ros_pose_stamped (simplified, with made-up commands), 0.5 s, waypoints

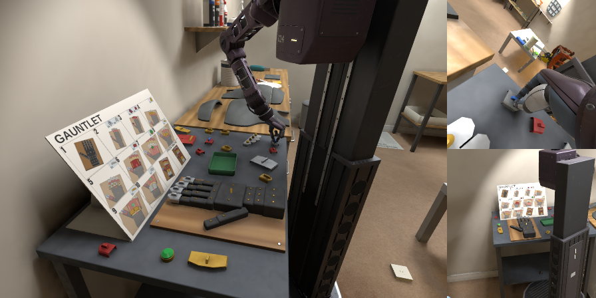R -41 -264 27, -1 0 -100, -91 42 1, 0, tips 12 32 105, 14 46 106, 6 37 59, -9 34 53, -18 33 48. Base. Camera 465 569 478, -27 -84 -47, -95 30 2
pose: {position: {x: -0.0410, y: -0.2643, z: 0.0267}, orientation: {x: 0.539, y: -0.842, z: -0.002, w: 0.003}}
gripper: {position: 0.0000}
thumb: {thumb_x: 0.0124, thumb_y: 0.0317, thumb_z: 0.1046}
index: {index_x: 0.0136, index_y: 0.0457, index_z: 0.1059}
middle: {middle_x: 0.0056, middle_y: 0.0370, middle_z: 0.0594}
ring: {ring_x: -0.0086, ring_y: 0.0341, ring_z: 0.0533}
little: {little_x: -0.0175, little_y: 0.0326, little_z: 0.0483}
base: {forward: 0.0000, left: 0.0000, turn_left: 0.000}

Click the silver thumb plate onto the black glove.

pose: {position: {x: -0.0324, y: -0.2493, z: 0.0748}, orientation: {x: 0.527, y: -0.850, z: -0.002, w: 0.002}}
thumb: {thumb_x: 0.0134, thumb_y: 0.0424, thumb_z: 0.1015}
index: {index_x: 0.0155, index_y: 0.0358, index_z: 0.1031}
middle: {middle_x: 0.0056, middle_y: 0.0370, middle_z: 0.0558}
ring: {ring_x: -0.0085, ring_y: 0.0340, ring_z: 0.0495}
little: {little_x: -0.0173, little_y: 0.0326, little_z: 0.0446}
